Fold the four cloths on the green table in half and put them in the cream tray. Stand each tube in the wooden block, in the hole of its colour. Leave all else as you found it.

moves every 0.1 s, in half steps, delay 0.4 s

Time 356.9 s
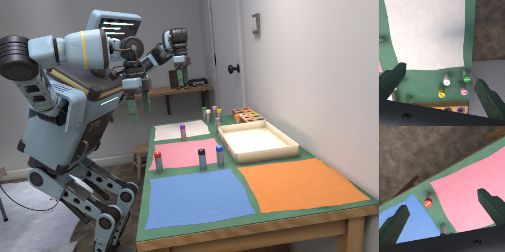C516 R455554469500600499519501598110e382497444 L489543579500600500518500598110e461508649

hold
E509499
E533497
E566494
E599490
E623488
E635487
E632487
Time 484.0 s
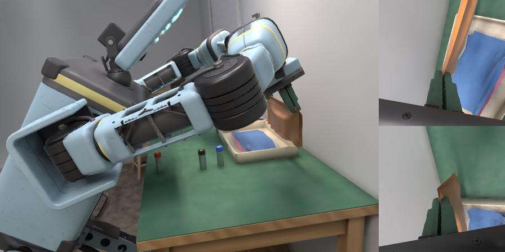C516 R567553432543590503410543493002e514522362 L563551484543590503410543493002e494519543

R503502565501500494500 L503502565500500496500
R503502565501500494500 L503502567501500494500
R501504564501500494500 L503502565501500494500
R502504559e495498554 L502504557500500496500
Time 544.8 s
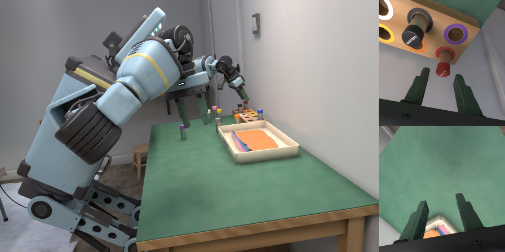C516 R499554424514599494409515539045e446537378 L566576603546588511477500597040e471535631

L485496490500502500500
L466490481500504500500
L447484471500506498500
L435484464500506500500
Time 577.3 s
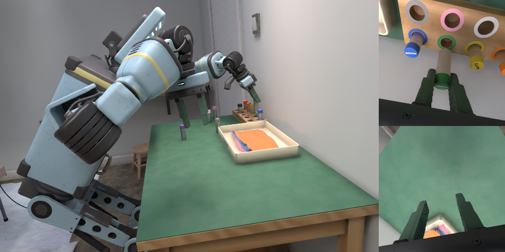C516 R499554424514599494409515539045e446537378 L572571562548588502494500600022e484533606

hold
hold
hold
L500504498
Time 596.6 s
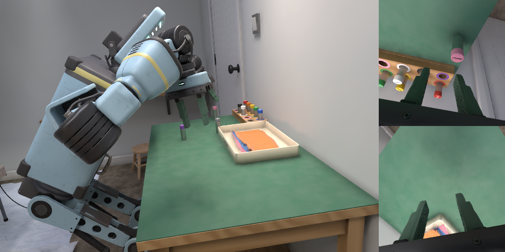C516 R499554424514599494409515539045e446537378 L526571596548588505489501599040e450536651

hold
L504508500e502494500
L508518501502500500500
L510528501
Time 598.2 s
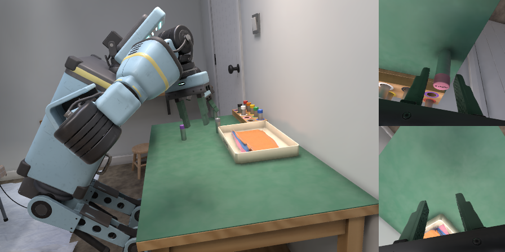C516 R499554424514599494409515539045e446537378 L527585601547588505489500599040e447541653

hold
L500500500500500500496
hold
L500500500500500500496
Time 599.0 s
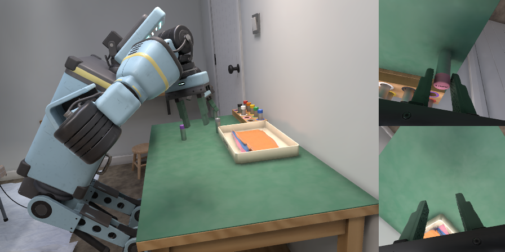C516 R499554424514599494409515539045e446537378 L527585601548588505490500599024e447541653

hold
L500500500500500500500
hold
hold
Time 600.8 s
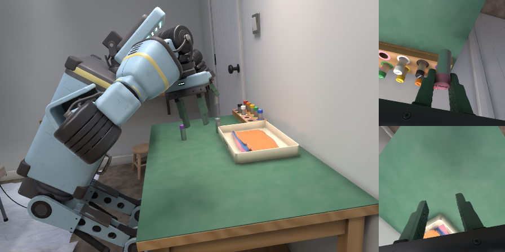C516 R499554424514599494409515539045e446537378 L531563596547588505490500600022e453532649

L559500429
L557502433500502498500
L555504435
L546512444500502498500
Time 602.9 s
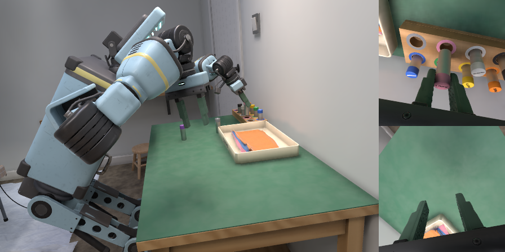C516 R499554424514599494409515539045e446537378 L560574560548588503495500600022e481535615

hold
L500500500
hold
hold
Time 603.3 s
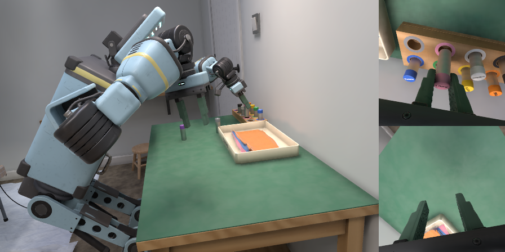C516 R499554424514599494409515539045e446537378 L560576560548588503495500600022e481535615

hold
L500502500
L500504500
L500506500
L500506500
L500508500
L500510500
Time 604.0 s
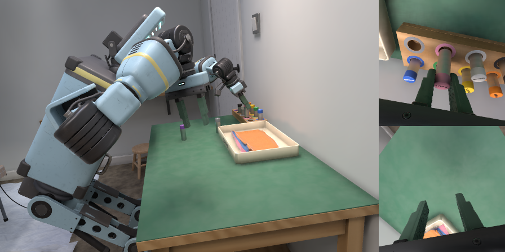C516 R499554424514599494409515539045e446537378 L560576560548588502495501600022e481535615

L498510500
L498510500
L500512500
L500512500
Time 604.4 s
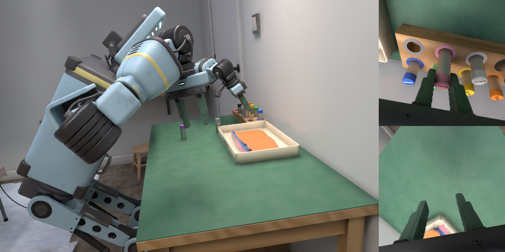C516 R499554424514599494409515539045e446537378 L560578560548588502495501600022e481536615

L500510500
L500508500
L500506500
L500504500
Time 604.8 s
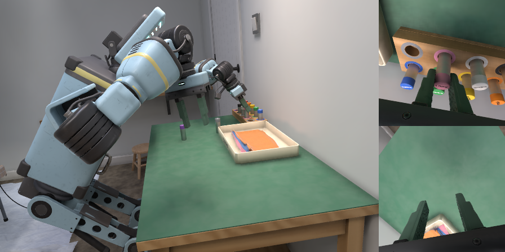C516 R499554424514599494409515539045e446537378 L560580560548588502495500600022e481537616

L500504500
hold
L500504500
L500506500
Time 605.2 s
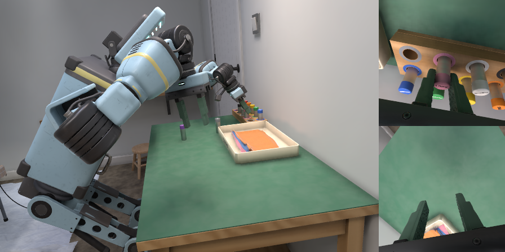C516 R499554424514599494409515539045e446537378 L560582560548588502495501600022e481538616

L500500500
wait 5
L500500500500500500518
hold
hold
hold
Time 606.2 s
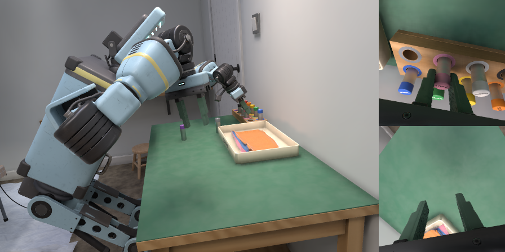C516 R499554424514599494409515539045e446537378 L560582560548588502495501600022e481538616

L500498500
L498492500
L494482499
L490476499
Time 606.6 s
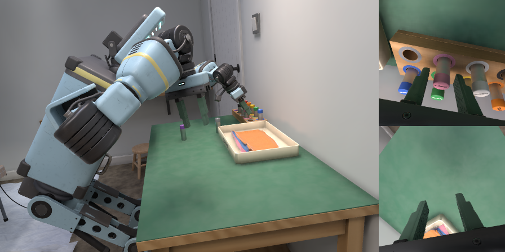C516 R499554424514599494409515539045e446537378 L560582560548588502495501600040e481538616

L490472501
L490470501
L490472499
L492480499
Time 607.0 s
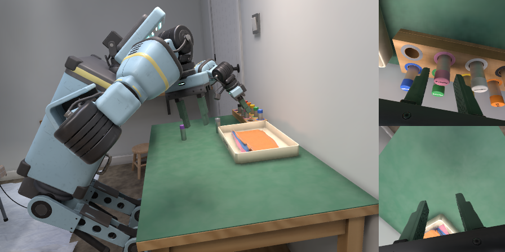C516 R499554424514599494409515539045e446537378 L559580560548588502495501600040e481537616

L496486500
L498494500
hold
hold
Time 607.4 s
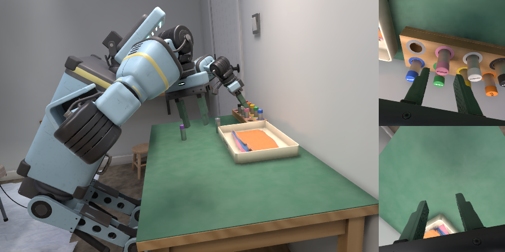C516 R499554424514599494409515539045e446537378 L557574560548588502495501600040e480534617

L487496493
L470490483
L451486471502502500500
L437486464502504502500
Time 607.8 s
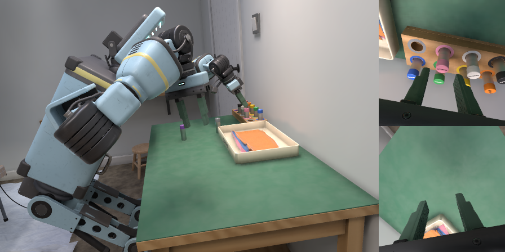C516 R499554424514599494409515539045e446537378 L557573560548588502495501600040e480534617

L431488461500504502500
L429492461500504500500
L429500461500504500500
L430504459500504500500
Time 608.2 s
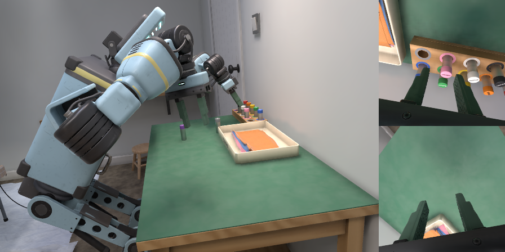C516 R499554424514599494409515539045e446537378 L549571556548588502496500600040e479532618

L430510459500504502500
L433514461500504502500
L443514468
L460512478500502500500e503492488
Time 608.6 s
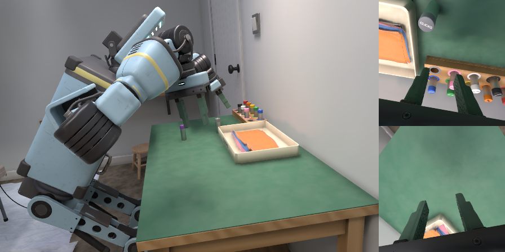C516 R499554424514599494409515539045e446537378 L534570547548588501499500600040e478530618

L481506490e500494496
L492502495
hold
hold
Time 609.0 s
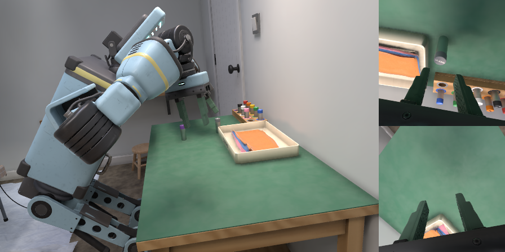C516 R499554424514599494409515539045e446537378 L521572540548588500501500600040e479530616

L504508500
L508518501
L512528499
L514534499500502502500
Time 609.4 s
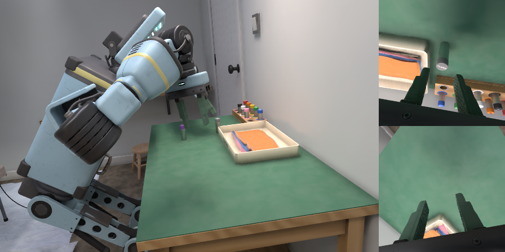C516 R499554424514599494409515539045e446537378 L519573539548588500501500600040e480529615

L516538500
L516536500
L514530499
L510522501
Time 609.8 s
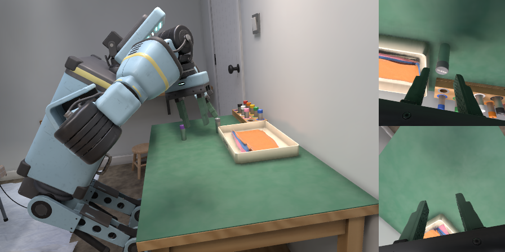C516 R499554424514599494409515539045e446537378 L521576539548588500501500600040e480531615

hold
L502502500
hold
hold
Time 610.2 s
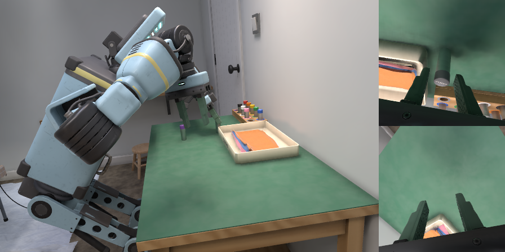C516 R499554424514599494409515539045e446537378 L524583539547588499502500600040e481535615

L500500500500500500496
hold
L500500500500500500496
hold
L500500500500500500496
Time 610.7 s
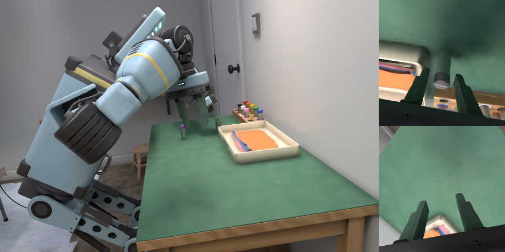C516 R499554424514599494409515539045e446537378 L525585539547588499502500600040e481536615

hold
L500500500500500500496
hold
L500500500500500500496
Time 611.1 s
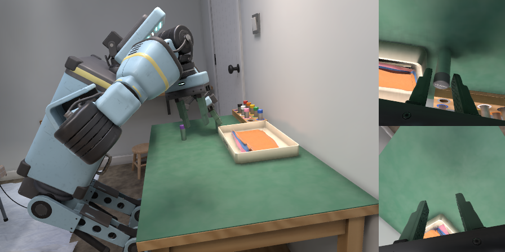C516 R499554424514599494409515539045e446537378 L525585539547588499502500600028e481536615

hold
L500500500500500500496
hold
L500500500500500500496
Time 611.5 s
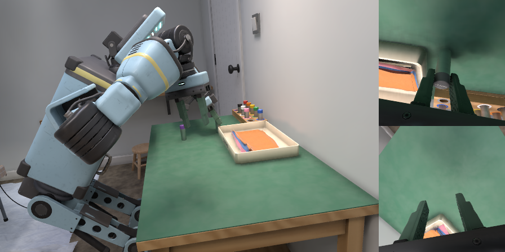C516 R499554424514599494409515539045e446537378 L525585539547588499502500600022e481536615

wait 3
L500486500
L500472500
L500454500500500498500
L500444500
L504436500
L512438501498498500500
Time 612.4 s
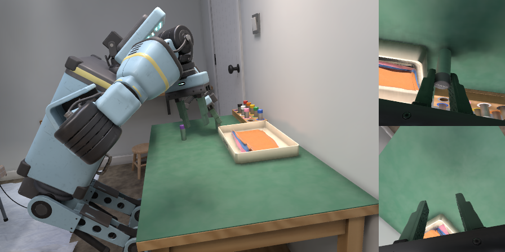C516 R499554424514599494409515539045e446537378 L525583539547588499502500600022e481536615

L533450507
L555464511
L573480515
L583490516500498498500
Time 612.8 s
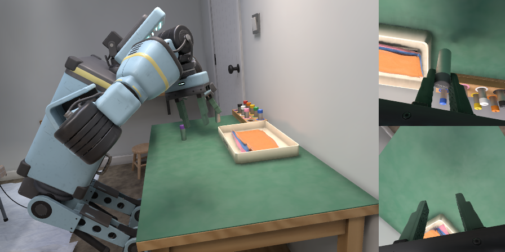C516 R499554424514599494409515539045e446537378 L525571539548588499502500600022e480530615

L587498517
L587500517
L579502516
L567504515500498498500
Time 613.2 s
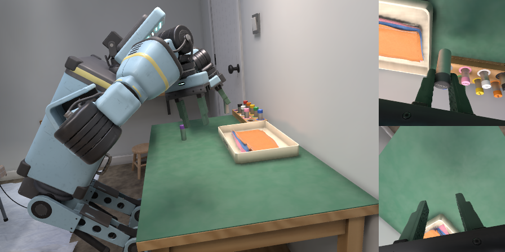C516 R499554424514599494409515539045e446537378 L535564541548588499501501600022e480528613

L551514509
L538526506
L522534504
L508536503
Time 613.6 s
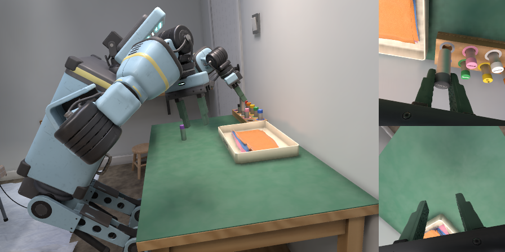C516 R499554424514599494409515539045e446537378 L555564545548588499500501600022e483529607

L500532500
L498522500
hold
L500504500
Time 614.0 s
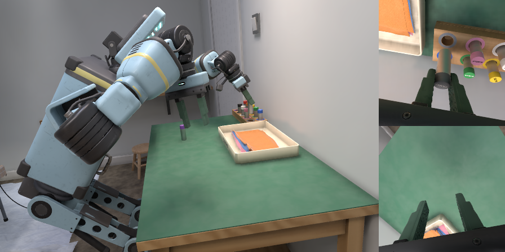C516 R499554424514599494409515539045e446537378 L562569546549587500500500600022e484532604

hold
hold
L500502500502500502500
L500506502
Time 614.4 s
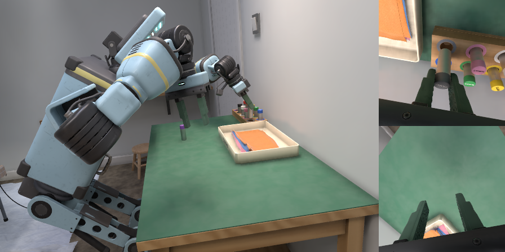C516 R499554424514599494409515539045e446537378 L562573546549587500500501600022e485535605

L500510502
L500512502
L500510500
L500506500500500502500
hold
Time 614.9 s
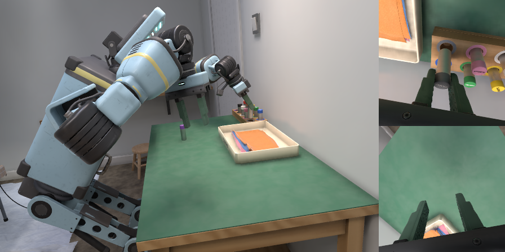C516 R499554424514599494409515539045e446537378 L562574546548588500500500600022e485535604

hold
L500500500
hold
hold
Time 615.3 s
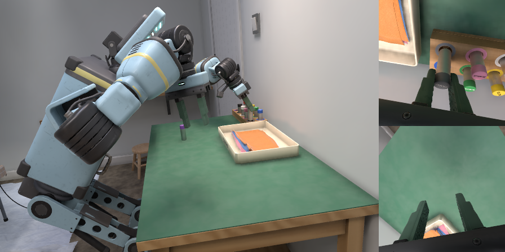C516 R499554424514599494409515539045e446537378 L562576546547588500500500600022e485536604

L500502500
hold
L500504500
L500506500
L500508500
L500508500
L500510500
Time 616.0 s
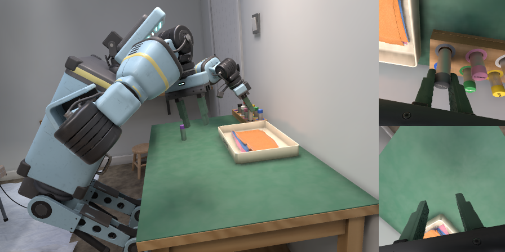C516 R499554424514599494409515539045e446537378 L562577546547588500500500600022e485536604

L500512500
L500512500
L500512500
L500510500
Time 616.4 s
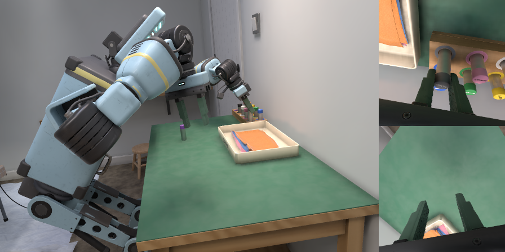C516 R499554424514599494409515539045e446537378 L562578546547588500500500600022e485537604

L500508500
L500506500
L500504500
L500504500
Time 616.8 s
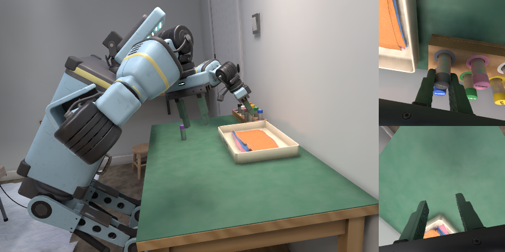C516 R499554424514599494409515539045e446537378 L562581546547588500500500600022e485538604

L500504500
L500504500
L500506500
L500500500
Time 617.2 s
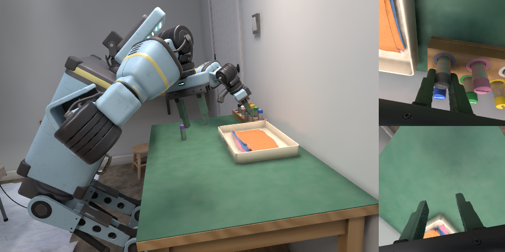C516 R499554424514599494409515539045e446537378 L562582546547588500500500600022e485539604

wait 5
L500500500500500500518
hold
hold
hold
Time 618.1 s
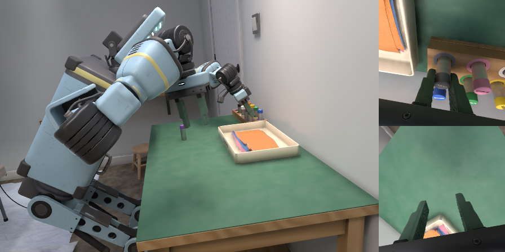C516 R499554424514599494409515539045e446537378 L562582546547588500500500600022e485539605

L498498500
L496492500
L494484501
L492476501
L490472499
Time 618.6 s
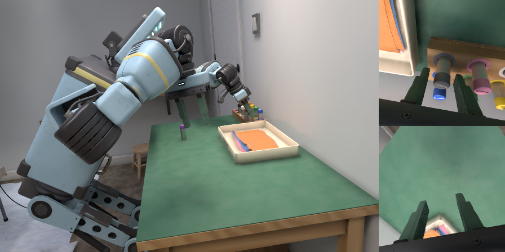C516 R499554424514599494409515539045e446537378 L562582546547588500500500600040e485539605

L490470499
L490472499
L492478499
L494486499
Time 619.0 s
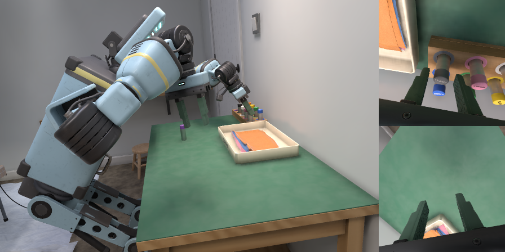C516 R499554424514599494409515539045e446537378 L561579547547588500500500600040e485537605

hold
hold
hold
L484496496500506498500
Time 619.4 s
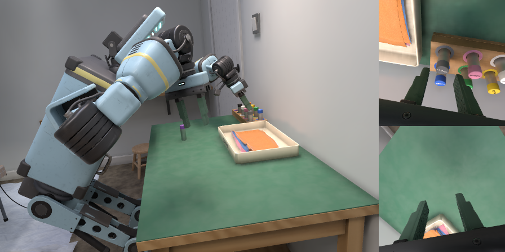C516 R499554424514599494409515539045e446537378 L559573546547588500500500600040e484534606

L467492493500514498500
L447486489500524498500
L431486483500530500500
L423488482500532500500
